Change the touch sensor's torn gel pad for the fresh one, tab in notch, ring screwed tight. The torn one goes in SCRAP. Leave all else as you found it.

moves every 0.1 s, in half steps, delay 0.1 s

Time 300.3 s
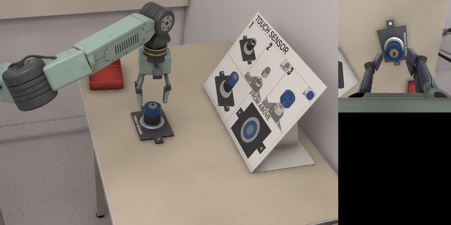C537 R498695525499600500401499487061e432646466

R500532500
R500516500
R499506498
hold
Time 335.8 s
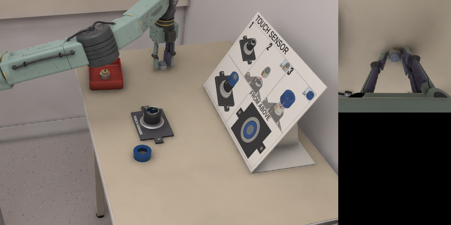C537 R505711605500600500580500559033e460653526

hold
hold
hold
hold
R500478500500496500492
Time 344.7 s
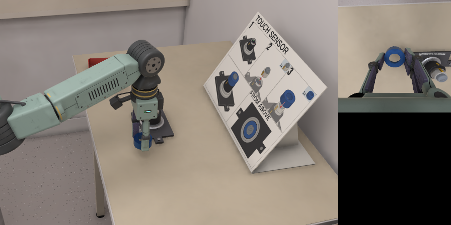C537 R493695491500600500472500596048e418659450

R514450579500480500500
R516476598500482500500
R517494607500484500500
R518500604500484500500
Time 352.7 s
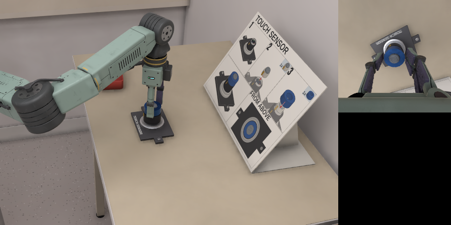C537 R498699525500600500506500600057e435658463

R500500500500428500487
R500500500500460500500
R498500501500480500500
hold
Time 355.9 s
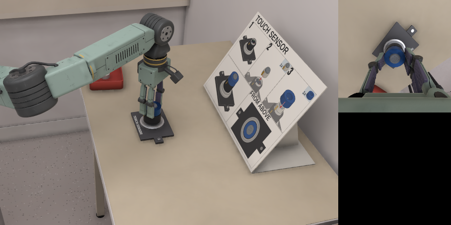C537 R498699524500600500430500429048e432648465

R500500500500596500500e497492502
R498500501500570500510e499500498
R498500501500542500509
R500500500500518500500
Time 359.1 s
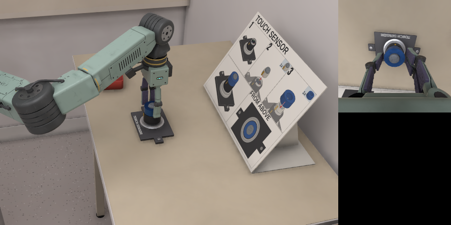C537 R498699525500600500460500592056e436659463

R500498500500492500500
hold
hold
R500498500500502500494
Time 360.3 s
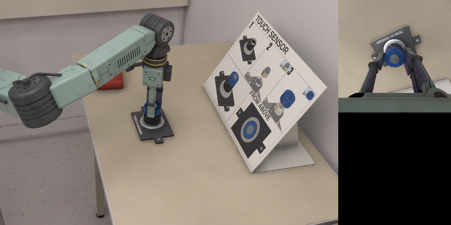C537 R498699524500600500523500597048e434655463

R500500500500618500500
R500500500500618500500
R500500500500618500500e497492502
R500500500500618500500
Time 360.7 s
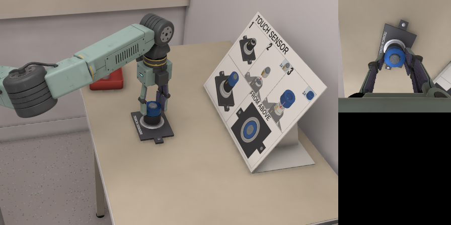C537 R498699524500600500588500547048e432649464

R500500500500616500500e503506501
R500500500498616501500e501498502
R500500500498616501500e501496502
R500500500500618500500e504500502
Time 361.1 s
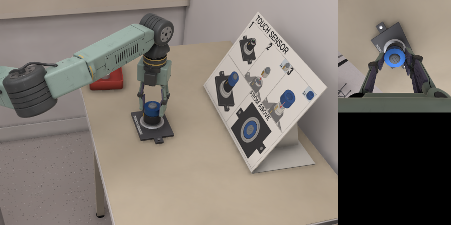C537 R498699524500600500590500456048e431648465

R500500500500618500500
R500500500500618500500e502506499
R500500500500616500500
R500500500500618500500e502506499
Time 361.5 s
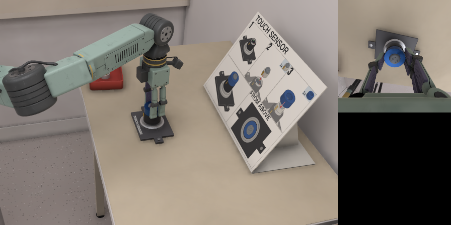C537 R498699525500600500527500404048e431648465

R500500500500618500500e500500500
R500500500500618500500e502504499
R500500500500618500500e500500500
R500500500500618500500e498496501
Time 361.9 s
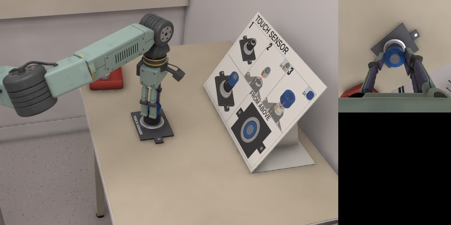C537 R498699525500600500446500416048e431648464

R500500500500618500500e500500500
R500500500500604500500
R500500500500582500500e500498500
R500500500500554500510e502506499
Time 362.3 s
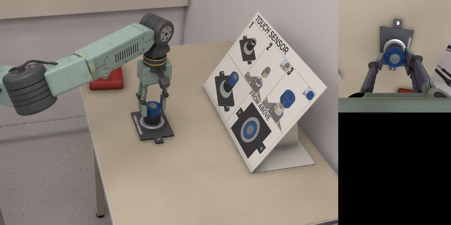C537 R498699525500600500404500473048e431647465

R500500500500530500509
R500498500500506500500
R500498500500488500500
R500500500500456500500
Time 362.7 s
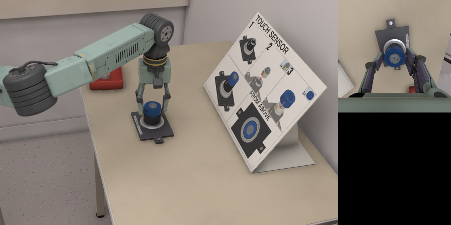C537 R498699525500600500402500482057e431648465

R500502500500416500500
R500500500500390500500
R500500500500382500500
R500500500500380500500
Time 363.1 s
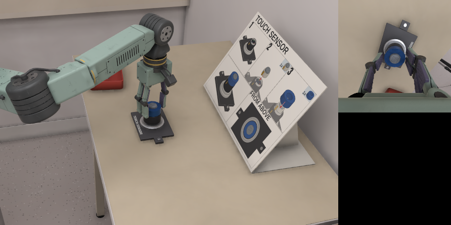C537 R498699524500600500436500423057e433653464

R500500500500378500500e515538498
R500500500500378500500e503512498
R500502500500378500500
R499500498500380500500e503506501
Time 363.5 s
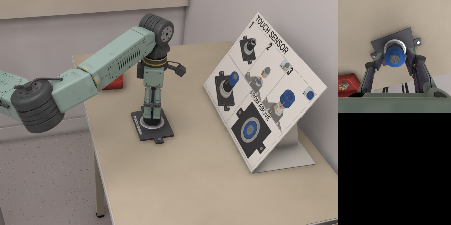C537 R498699524500600500507500400057e435658463

R500500500500380500500e498494501
R500500500500382500500
R498500501500380500500e503504501
R500500500500380500500e498494501
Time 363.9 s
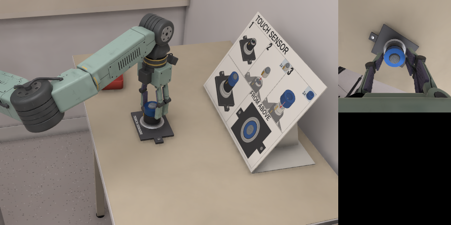C537 R498699524500600500580500440057e435657463

R500500500500378500500
R500500500499378498500e502504499
R501500502500382500500e498494501
R500500500500380500500
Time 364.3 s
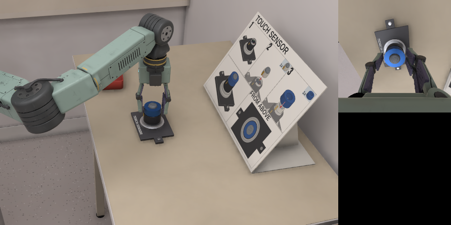C537 R498699525500600500595500532057e435657463

R500500500500380500500e500502500
R500500500500380500500e497494499
R500500500500380500500
R500500500500378500500e500500500
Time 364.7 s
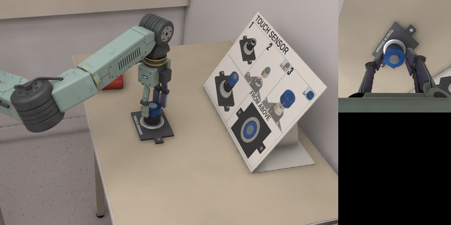C537 R498699525500600500537500593057e435658463

R500500500500380500500e498494501
R500500500500394500500
R500500500500418500500
R502500499500446500481
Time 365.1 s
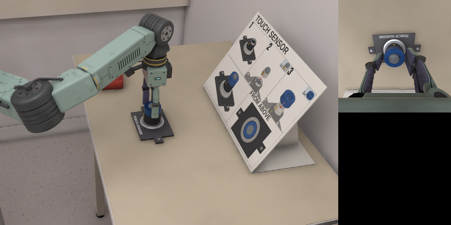C537 R498699525500600500469500595057e435658463

R500500500500470500500
R500500500500488500500
hold
hold
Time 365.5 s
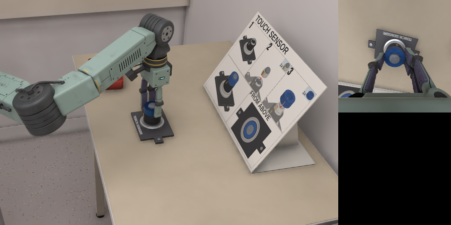C537 R498699524500600500451500587049e436660463

hold
hold
R498500501500524500500
R498500501500550500500
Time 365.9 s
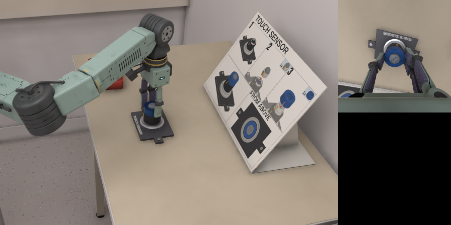C537 R498699524500600500452500588048e436660463

R498500501500580500500
R500500500500600500500
R500500500500614500500
R500500500500616500500e486462504
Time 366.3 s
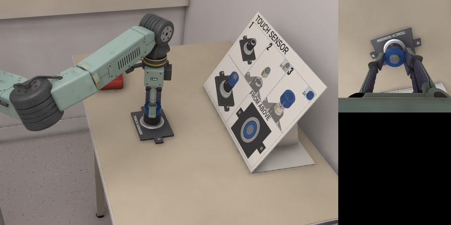C537 R498699524500600500511500599048e434656463

R500500500500618500500
R500500500500616500500
R500500500500616500500e495484503
R500500500500616500500e497496499
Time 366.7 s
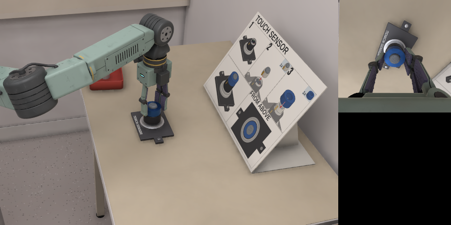C537 R498699524500600500582500557048e432649464

R500500500500614500500e501498502
R500500500500618500500e503504501
R500500500500616500500
R500500500500616500500e503504501
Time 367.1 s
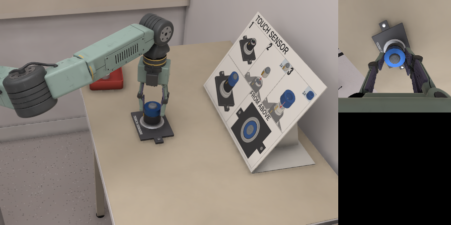C537 R498699524500600500598500478048e431649464

R500500500500616500500
R500500500500616500500e502504499
R500500500500612500500e503508498
R500500500500606500500
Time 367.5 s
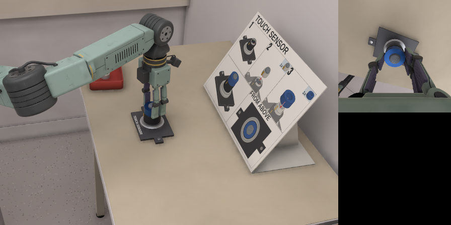C537 R498699525500600500541500409048e432649464

R500500500500584500500e497492502
R500500500500564500500e503510498
R500500500500546500500
R500500500500540500500
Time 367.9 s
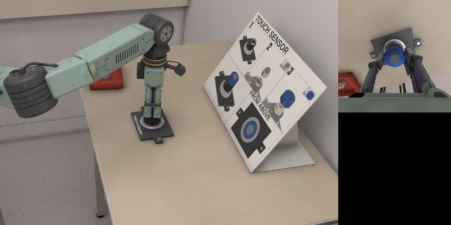C537 R498699525500600500492500400048e432649464

R500500500500536500500
R500500500500536500500
R500500500500536500500
R500500500500536500500e497496499
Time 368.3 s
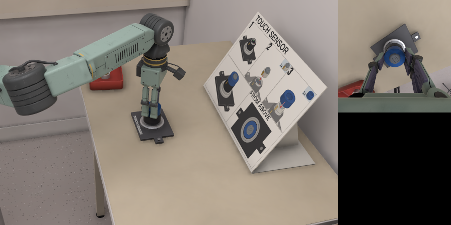C537 R498699525500600500467500406048e431647465

R500500500500538500500e502510496
R500500500500536500500e506520494
R500500500500528500500
R498500501500490500500e497492502
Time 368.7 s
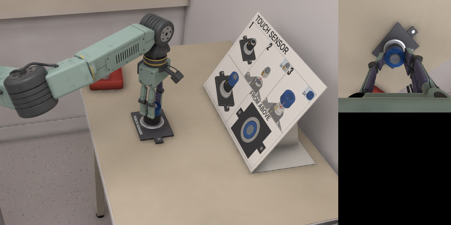C537 R499699524500600500446500416048e432649464

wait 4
R500500500500500500500
hold
hold
hold
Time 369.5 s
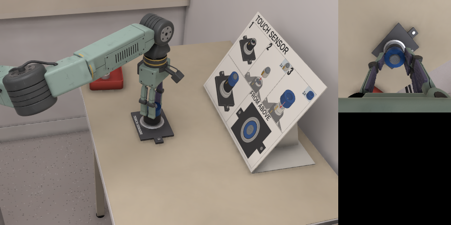C537 R499699524501600500452500412048e431648465

R498500501501498502512
R497500502501496502500
hold
hold
hold
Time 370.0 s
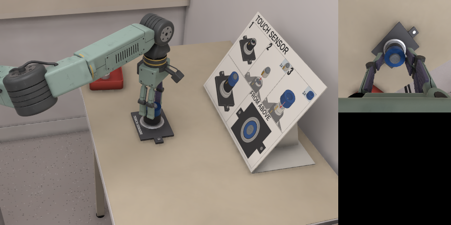C537 R498699525500600500454500411059e431648465

hold
hold
hold
R500482500
R500462500
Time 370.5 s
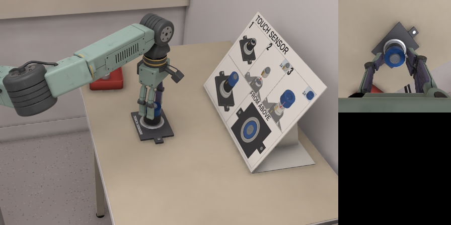C537 R498698525500600500454500411060e431647465

R494436501
R486420500500500500530
R467414500
R446426501
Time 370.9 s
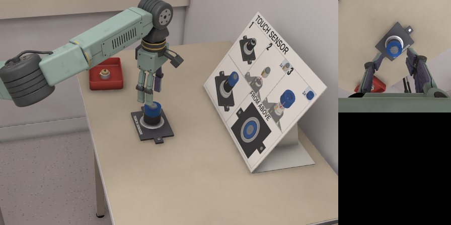C537 R495683525500600500454500411064e428641466

R436444502e476494484
R437458501e483510480
R452474499e486506485
R469484500499500503500
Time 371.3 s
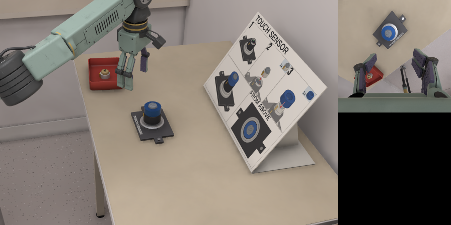C537 R483673525501600500454500411090e423640463

R484492501
hold
hold
hold
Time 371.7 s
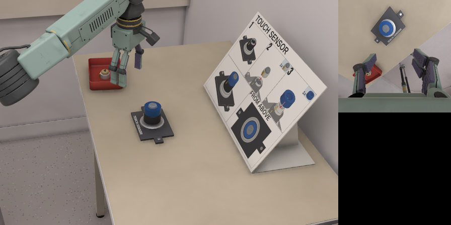C537 R481672525500600500454500411090e422639462

hold
hold
hold
hold
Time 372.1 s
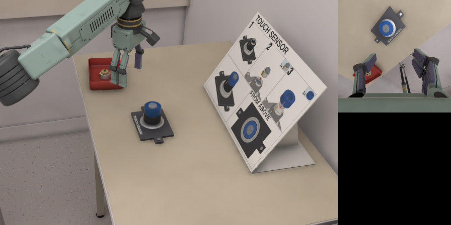C537 R481672525500600500454500411090e422639462

hold
hold
hold
hold
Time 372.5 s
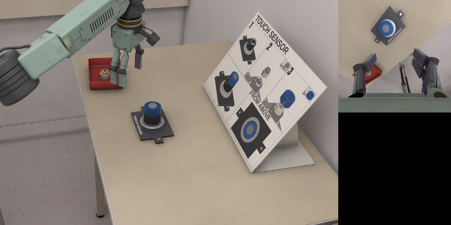C537 R481672525499600500454500411090e422639462

done
